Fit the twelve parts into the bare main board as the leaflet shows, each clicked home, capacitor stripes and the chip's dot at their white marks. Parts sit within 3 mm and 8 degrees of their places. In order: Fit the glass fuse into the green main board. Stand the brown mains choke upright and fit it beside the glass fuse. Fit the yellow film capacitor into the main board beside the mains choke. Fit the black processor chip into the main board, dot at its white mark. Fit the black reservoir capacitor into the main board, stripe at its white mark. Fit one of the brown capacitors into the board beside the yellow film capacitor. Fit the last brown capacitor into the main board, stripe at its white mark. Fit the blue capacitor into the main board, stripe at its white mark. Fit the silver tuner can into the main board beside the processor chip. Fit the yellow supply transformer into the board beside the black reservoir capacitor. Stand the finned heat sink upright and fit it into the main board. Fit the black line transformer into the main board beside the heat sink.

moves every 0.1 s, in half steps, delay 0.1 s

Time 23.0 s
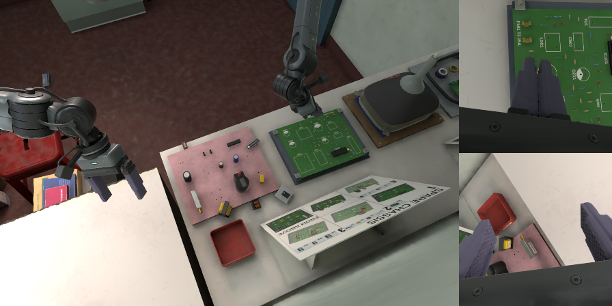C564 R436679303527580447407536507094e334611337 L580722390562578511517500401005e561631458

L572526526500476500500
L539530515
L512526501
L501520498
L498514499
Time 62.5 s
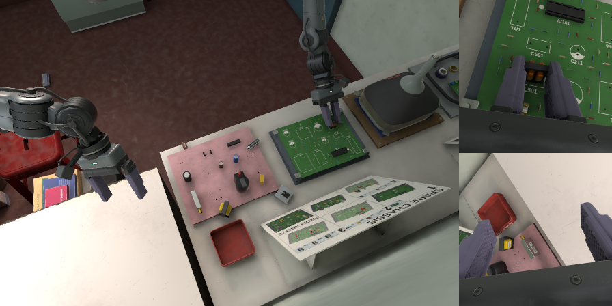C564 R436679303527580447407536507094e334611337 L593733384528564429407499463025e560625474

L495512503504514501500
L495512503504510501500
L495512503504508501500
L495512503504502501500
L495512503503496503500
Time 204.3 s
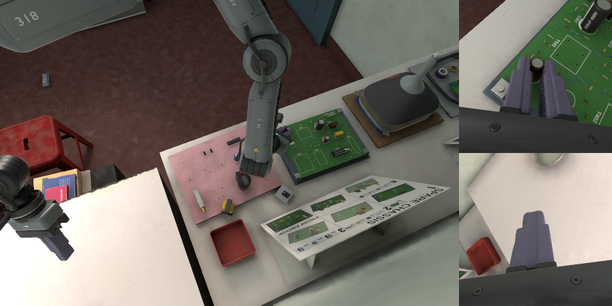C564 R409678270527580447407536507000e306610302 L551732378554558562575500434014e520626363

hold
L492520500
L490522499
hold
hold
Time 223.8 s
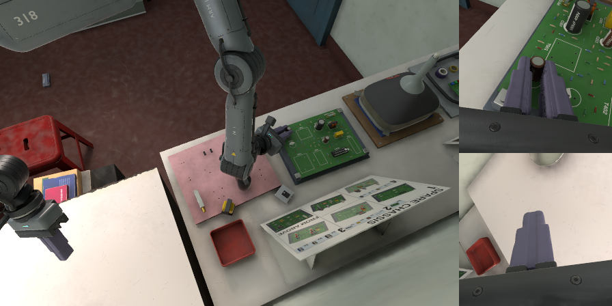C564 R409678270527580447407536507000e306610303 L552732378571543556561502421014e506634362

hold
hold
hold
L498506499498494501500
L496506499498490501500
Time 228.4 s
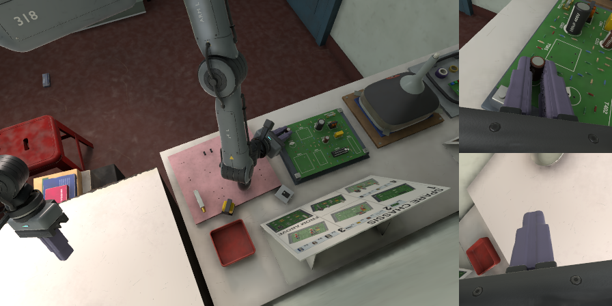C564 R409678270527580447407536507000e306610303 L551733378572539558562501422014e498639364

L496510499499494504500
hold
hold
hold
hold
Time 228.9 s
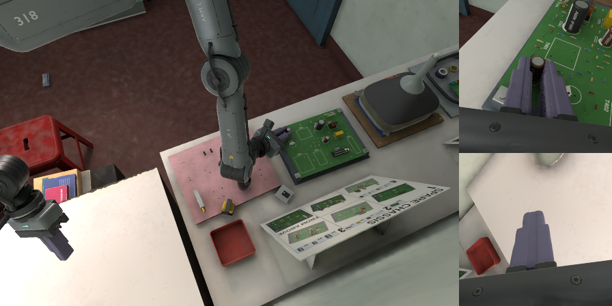C564 R409678270527580447407536507000e306610303 L551733378572539557561502421014e498639364

L496510499497496503500
L496512499
L496512499495502503500
L494514498495508503500
L495514496497504503500e513500506
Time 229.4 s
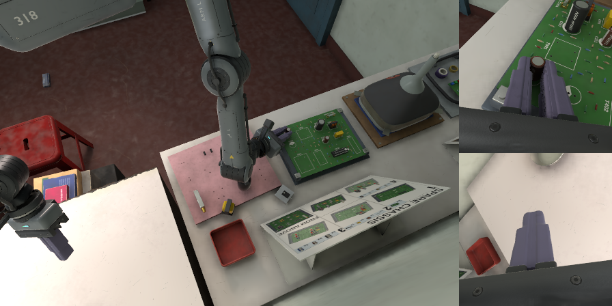C564 R409678270527580447407536507000e306610303 L551733378572539556561502421014e498639364

L494514498497496503500e500506506
L494512498e497502503
Le499500502
hold
hold
L493510494496500505500
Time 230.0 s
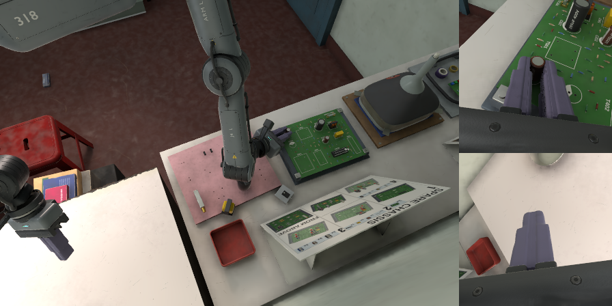C564 R409678270527580447407536507000e306610303 L551733378572539557561502421014e499640365

L495504496497500503512e512486485
L497502497e509486484
Le506492493
hold
hold
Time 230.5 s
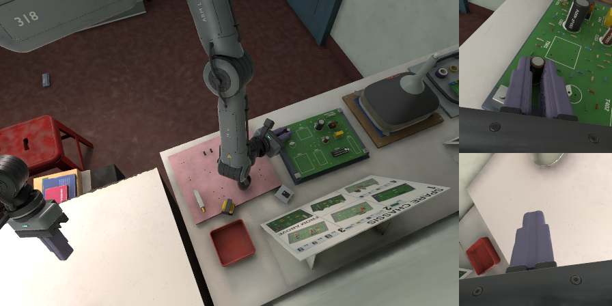C564 R409678270527580447407536507000e306610302 L551733378572540556561502421014e500638363

hold
L501500502499500502500
L506498508494500509500
L511494507488502515500e599448502
L515492506485504519500e606442514
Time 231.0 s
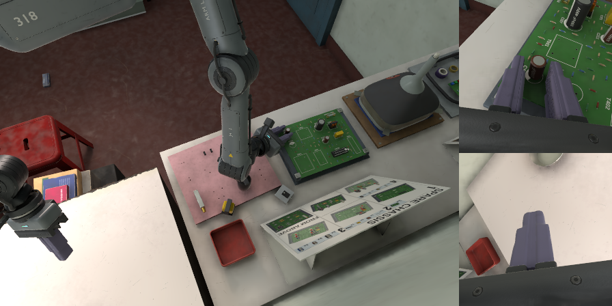C564 R408678270527580447407536507000e306610302 L551734378571544555561502421026e506635362

L512496508482504522500e603440526
L509498506483502518500e581450530
L505498504491500510500
hold
hold
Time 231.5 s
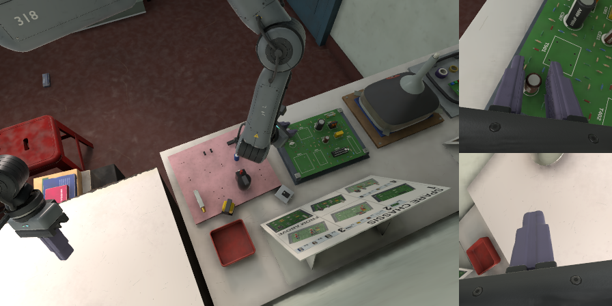C564 R409678270527580447407536507000e306610303 L554732380564561546559500419026e528622368

hold
hold
hold
hold
L501500502
hold
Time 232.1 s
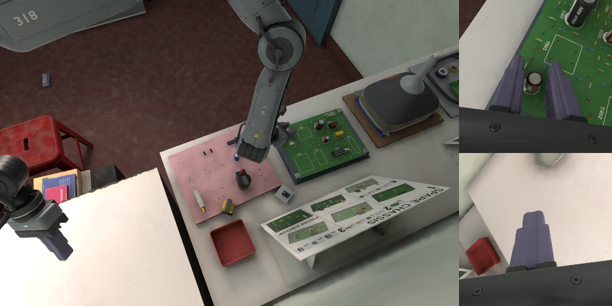C564 R408678270527580447407536507000e306610303 L554732380564562546559500419026e528622368

hold
hold
L501500498500500500474
L500500500
hold
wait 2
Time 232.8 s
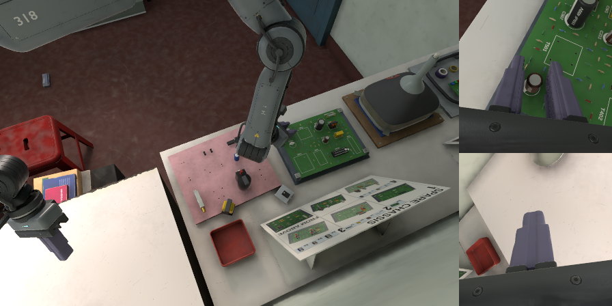C564 R408678270527580447407536507000e306610302 L554732380564562546559500419022e529622368

hold
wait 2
L498506499
L498510501
L495514503
L495516503e495512509
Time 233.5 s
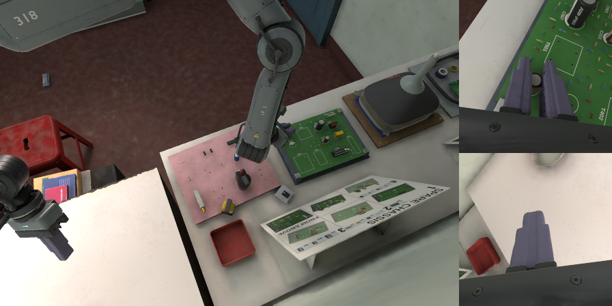C564 R409678270527580447407536507000e306610303 L554732380564561547559501419014e528622368

hold
hold
L496506501
L498502501e508502510
hold
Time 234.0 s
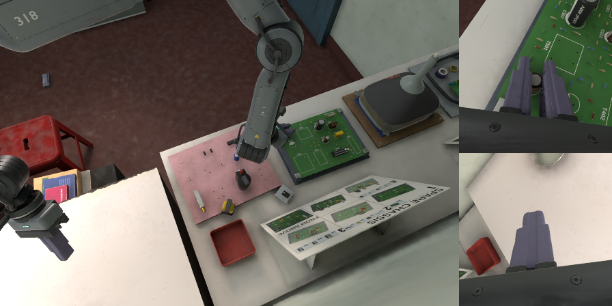C564 R409678270527580447407536507000e306610303 L554733380564561547559500419014e528623369

hold
hold
L498502499500500500514
hold
hold
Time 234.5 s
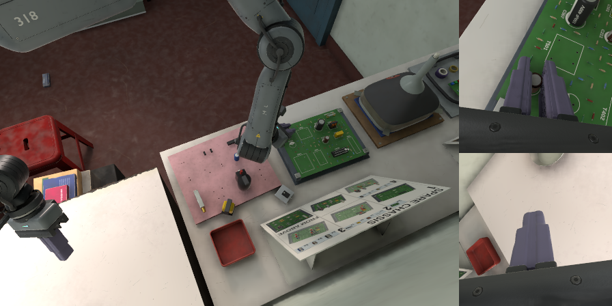C564 R409678270527580447407536507000e306610302 L554733380564561546559500419014e528624370

hold
hold
hold
L500484500
L500458500
L495446495498512501500
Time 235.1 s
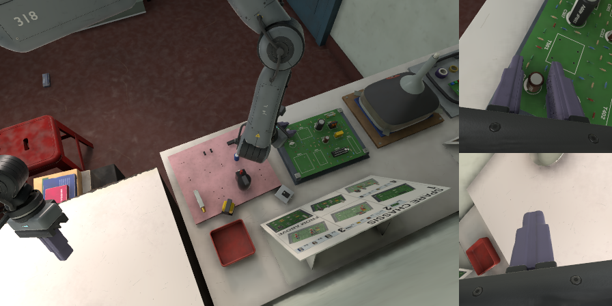C564 R408678270527580447407536507000e306610302 L554732380564561546559500419028e529623370

L479450484496534507500
L464468474497552510503
L455488467497562512500
L450500464496568514500
L450504464498570514500e518488517
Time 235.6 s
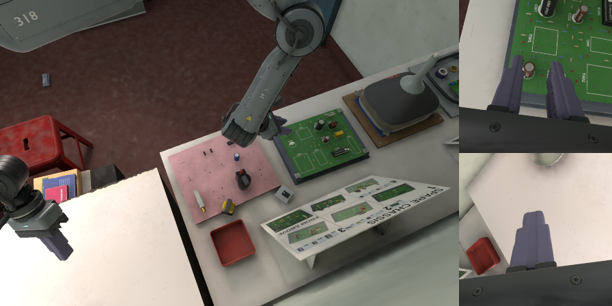C564 R408678270527580447407536507000e306610303 L547722374571567520527501404028e537614370

L458504472499558512505e522488527
L473500484500536506500e517486513
L483500487501522504500e508486500
L484502489501518504500e506484493
L486502492501518504500e507484496
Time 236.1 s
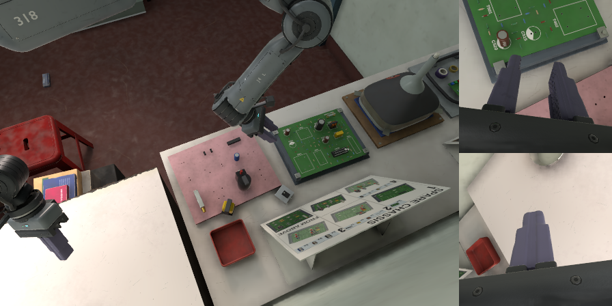C564 R408678270527580447407536507000e306610303 L537722368566574488481501402033e541611373

L486500492501518504500e513482506
L483504493500518506500e526480532
L483502493501518504500e538480560
L493496496499512502500e531486560
Le519492545
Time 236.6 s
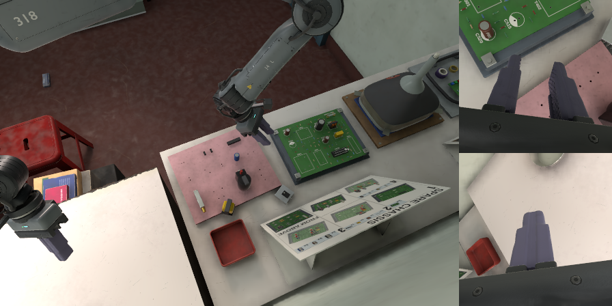C564 R408678270527580447407536507000e306610302 L533723365561576478465501406033e546606381

Le511498534
Le506502531
Le504504530
Le505504528
Le503506528
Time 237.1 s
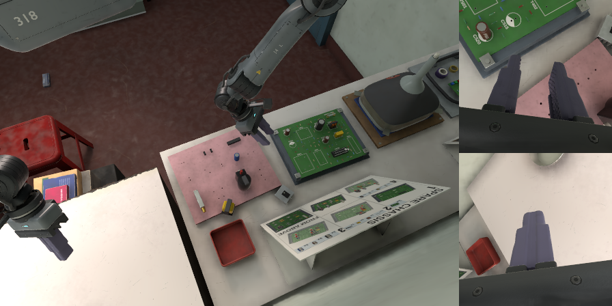C564 R408678270527580447407536507000e306610303 L533722365560577477463500407033e550606392

Le500508529
Le498510529
Le496514528
Le496514528
Le494516529
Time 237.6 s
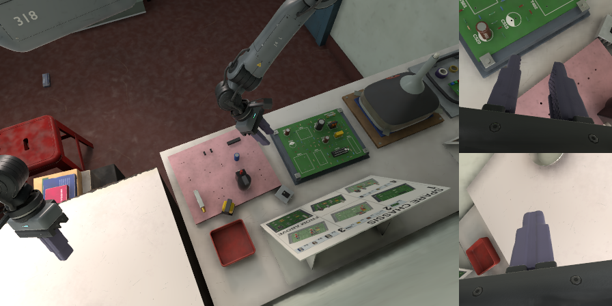C564 R408678270527580447407536507000e306610303 L532722365560577477463500407033e550609401

Le492518529
Le490518530
Le487520532
Le487522534
Le485522533
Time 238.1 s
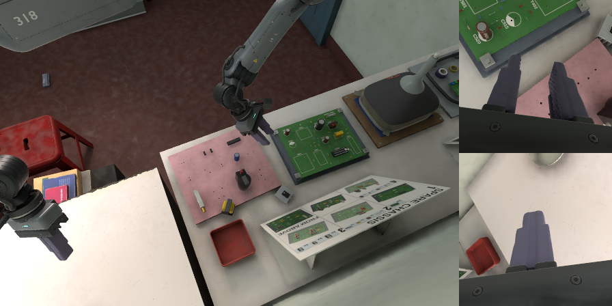C564 R408678270527580447407536507000e306610303 L532722365560577477463500407033e548614411

Le482522535
Le480524536
Le477524537
L497500497500504500500e478520535
L477502485503530505500e493500527
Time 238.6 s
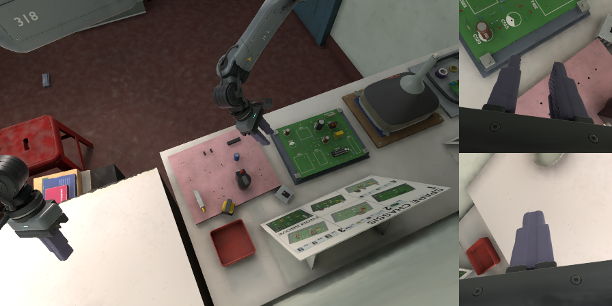C564 R408678270527580447407536507000e306610302 L532722365560577477463500407033e543620421

L454502473506556510503
L444500470508566510500
L439502471508570510500
L437504472509570511500
L438504475512570509500
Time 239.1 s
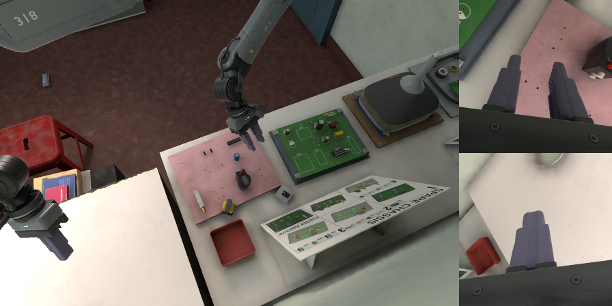C564 R408678270527580447407536507000e306610302 L521723359538582457424501435036e544616426

L442510478514568508500
L446518483513560506500
L465526491507536504500
L486530496
L498522499
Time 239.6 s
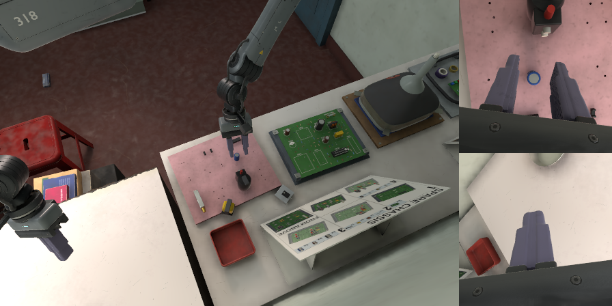C564 R408678270527580447407536507000e306610302 L507727353508588453401500483036e547613422

L502514501
hold
hold
hold
L500516500500502500500
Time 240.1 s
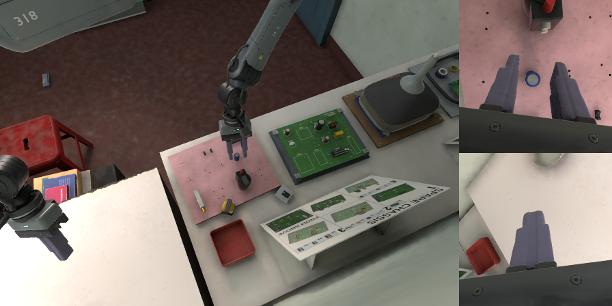C564 R408678270527580447407536507000e306610302 L507730353507588453401500484036e546615421

L498534501e493516481
L496536501
L501528498
L500516500
L500504500
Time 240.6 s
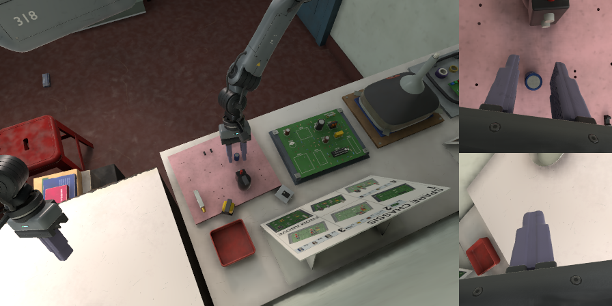C564 R408678270527580447407536507000e306610303 L507737353507588453401500485036e544618418

hold
L502500501502500501464
hold
hold
hold
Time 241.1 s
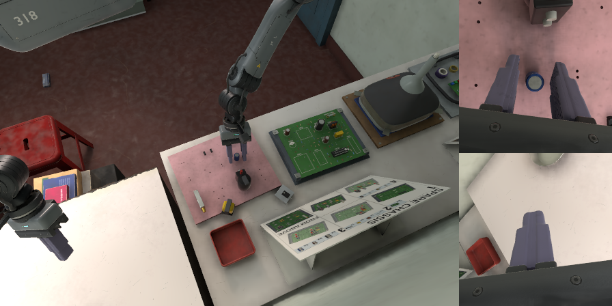C564 R408678270527580447407536507000e306610303 L507738353507589454401500485036e544619417

hold
hold
hold
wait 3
L500470500
L502442501
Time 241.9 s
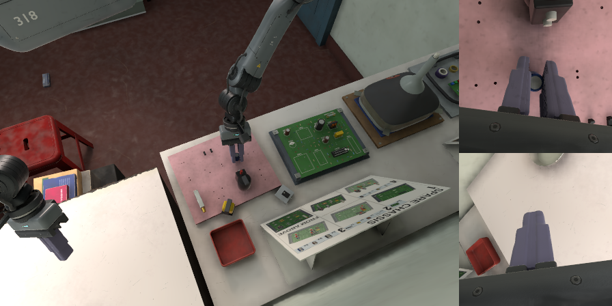C564 R408678270527580447407536507000e306610302 L507738353507589454401500485016e544619417

L520430503501486498500
L535434508500472500500
L549458511500460500500
L560484514500452500500
L562498515500448500500
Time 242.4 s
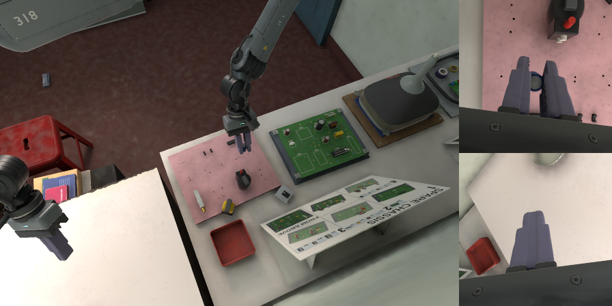C564 R409678270527580447407536507000e306610303 L514722355516589456406500466016e548609425

L564500515500448500500
L564500515500448500500
L564500515500448500500
L562500517500448500500
L561500519502448499500
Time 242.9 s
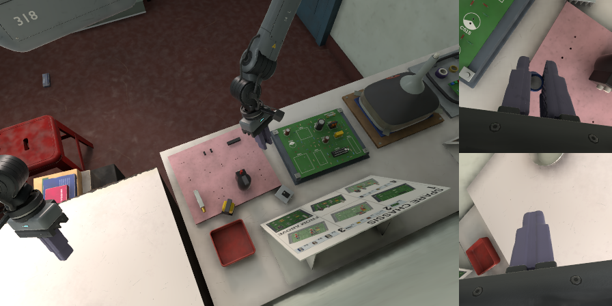C564 R408678270527580447407536507000e306610303 L532722359534589469434499425016e548608428

L561500519502448499500
L560500516500448500500
L560500516500448500500e498510491
L559504518500448500500
L554514515500450500500
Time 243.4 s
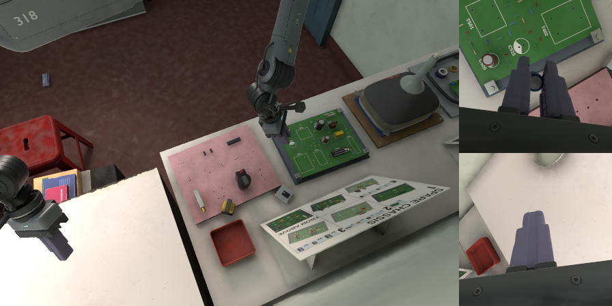C564 R408678270527580447407536507000e306610302 L548722364545589489478500402016e548609428

L543526516501458502500
L525530509500476500500
L510528503
L500524500500500500500
L498514499
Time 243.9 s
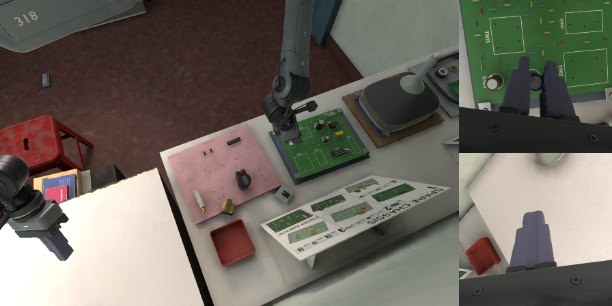C564 R408678270527580447407536507000e306610302 L558728367546589503508500400016e545615424

L500506500
L500504500
hold
hold
hold
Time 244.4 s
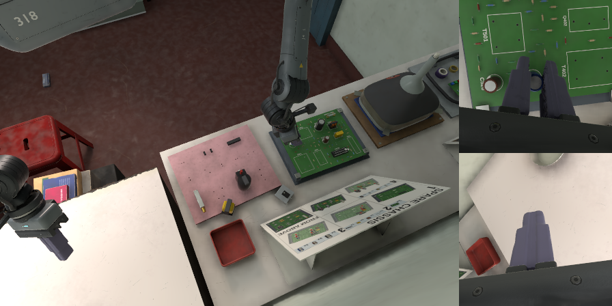C564 R408678270527580447407536507000e306610302 L558730367546589503508500400016e544616423

L500500500
L498504499
L498506499
L500508500
L502510501
L500510500
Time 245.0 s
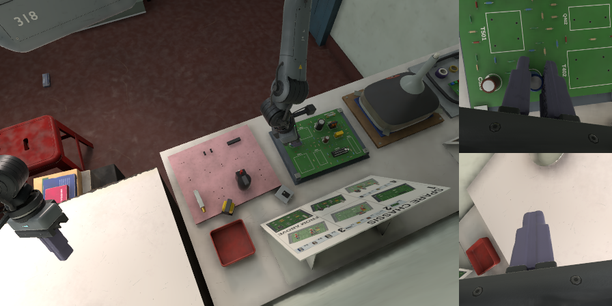C564 R408678270527580447407536507000e306610302 L558732367546589503508499400016e544617423

L499508502
hold
hold
L499506502
L499506502500498500500
L497508503500494500500
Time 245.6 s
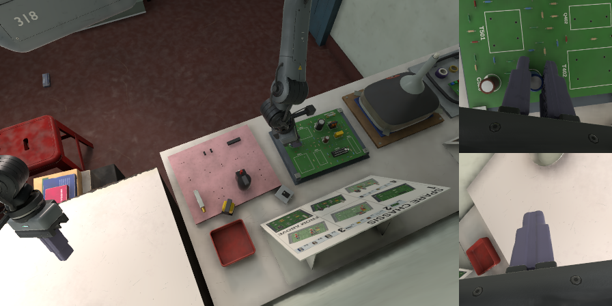C564 R409678270527580447407536507000e306610302 L558732367546589503508499400016e544617423

L496508505500490500500
L496508505502490501500
L496508505502492501500
L497508503500502500500
L497508503500514500500
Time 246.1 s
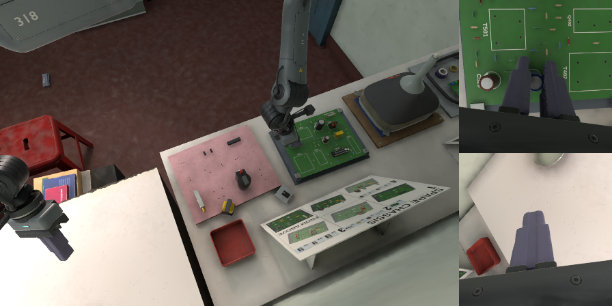C564 R409678270527580447407536507000e306610302 L558732367546588506515499401016e543619422

L497508503502516501500
L497508503502514501500
L497508503501512502500
L497508503501510502500
L497508503502502501500
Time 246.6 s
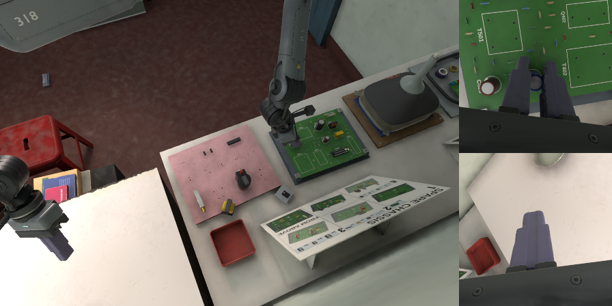C564 R409678270527580447407536507000e306610302 L558732367547588500503499400016e544617423

L496508505502494501500
L496508505502492501500
L495510505502492501500
hold
L495510505499498502500
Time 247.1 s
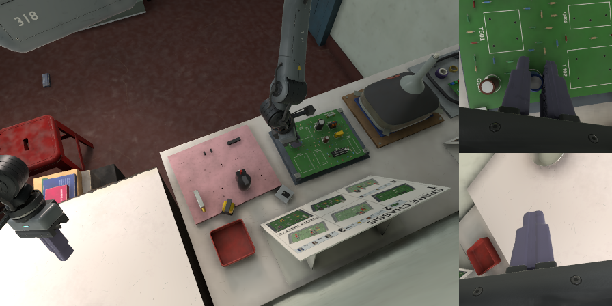C564 R409678270527580447407536507000e306610302 L558732367547588503507499400016e544618423

hold
hold
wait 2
L495502503
L495502503502500501514
hold
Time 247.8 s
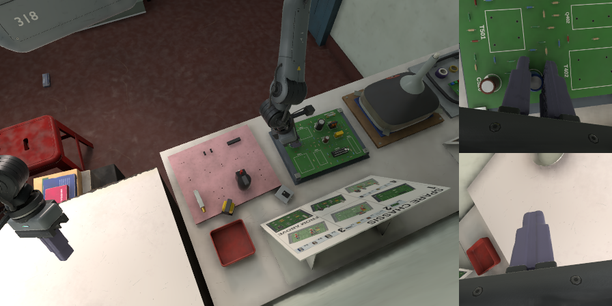C564 R409678270527580447407536507000e306610302 L558733367547588503508499400016e544618423

hold
hold
L498500501
hold
L502494499
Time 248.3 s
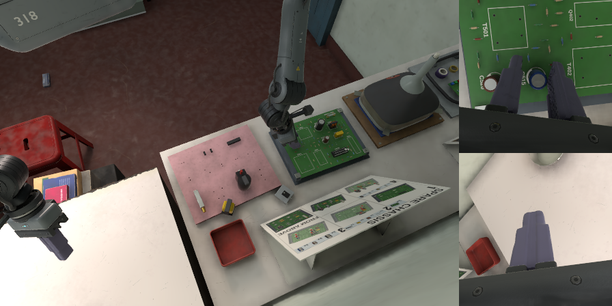C564 R408678270527580447407536507000e306610302 L557733368547588504508500400030e544618423

L500474500
L499450498
L489430493500506500500
L474424482501514498500
L445446464502524494500
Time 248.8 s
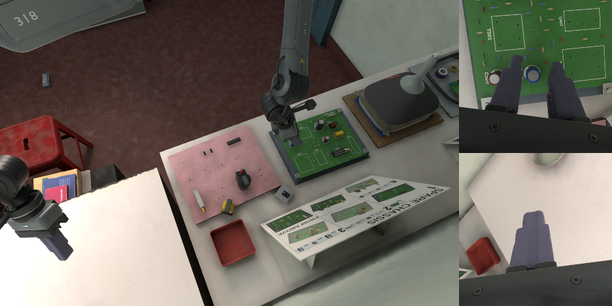C564 R409678270527580447407536507000e306610302 L556723367546589502506499400030e546614426

L421472447500534492500e501508475
L409490440500540492500
L409498438498542493500
L409500440498540493500
L407498439498540493503
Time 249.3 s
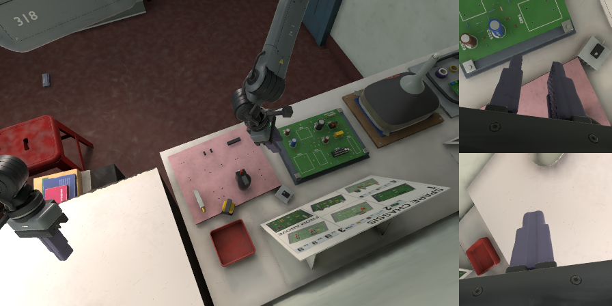C564 R408678270527580447407536507000e306610302 L536715353550585486474500403030e546614420

L405500439496542493500
L409500440496542493500
L409498440496540493500
L406498441495540495500
L406500441495540495500
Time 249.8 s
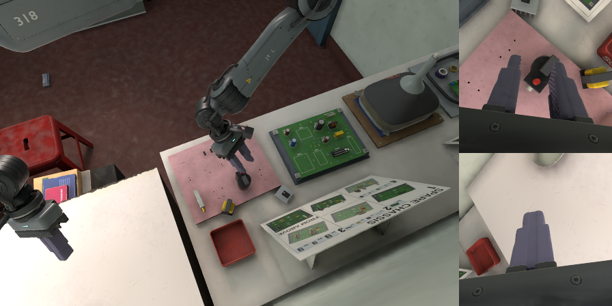C564 R409678270527580447407536507000e306610303 L510714336547581464439500421033e545615393

L406500441493540494500
L404502443493540496500
L408510444495540496500
L425534455497532497500
L446552469496522499500
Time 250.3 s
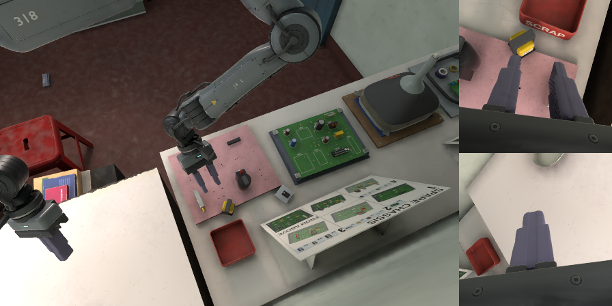C564 R408678270527580447407536507000e306610303 L484715320533576444413500450033e532612362

L471548486498512499500
L490536497
L499522502
L502514501
hold
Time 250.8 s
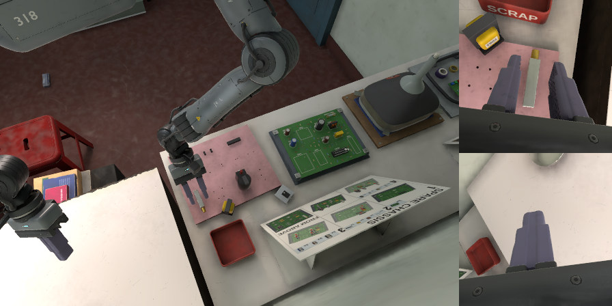C564 R408678270527580447407536507000e306610303 L476726316527575439409500459033e520616354

hold
hold
L500514500499500502500
L499526502
L498528501
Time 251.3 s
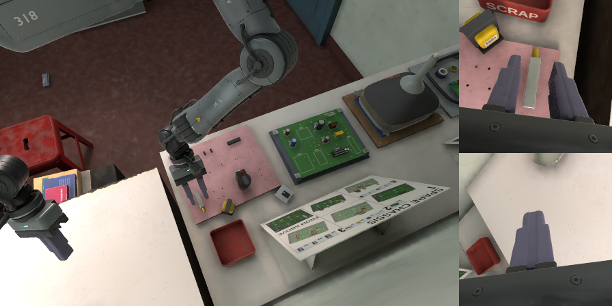C564 R409678270527580447407536507000e306610302 L477728315527575439409500459033e519617354

L500522500
L500512500
hold
hold
L502500501500502500467
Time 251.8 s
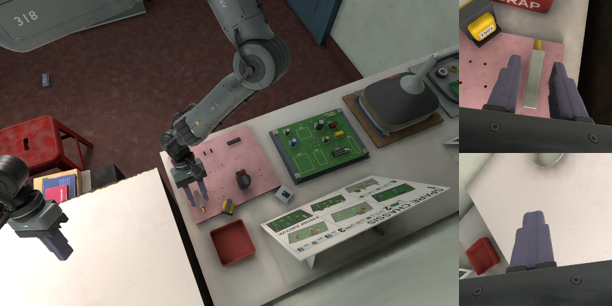C564 R408678270527580447407536507000e306610302 L476733316527575439409499459033e517620354

Le503502505
hold
hold
hold
hold
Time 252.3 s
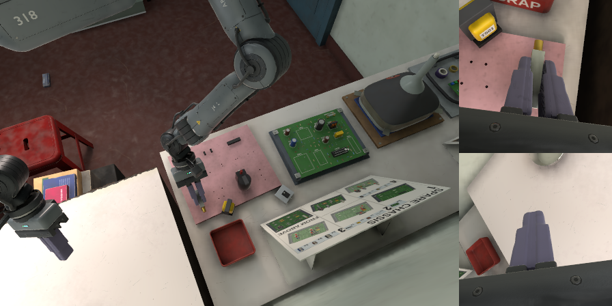C564 R408678270527580447407536507000e306610303 L477733316526575439408499460013e517620354

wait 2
L498470499
L500440500
L504416499
L510404503
L534410511
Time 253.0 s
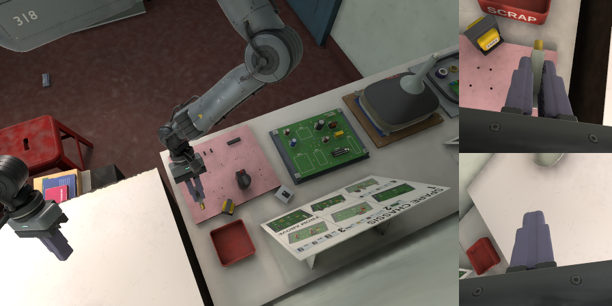C564 R408678270527580447407536507000e306610302 L477721316526575439408499460013e524614354

L559430520
L561460521e549454526
L551486518e552500566
L548496521500500500500e547516579
L552496521e536504564
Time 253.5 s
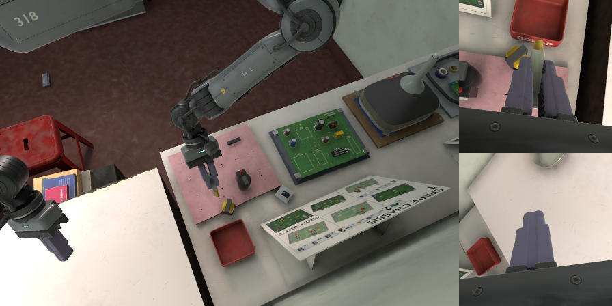C564 R408678270527580447407536507000e306610302 L489706320526575440408500460013e539602364

L569498521498502499500e539494571
L590500529e546488596
L602500538500502500500e545484616
L602500536e536484626
L600500536500502500500e526480625
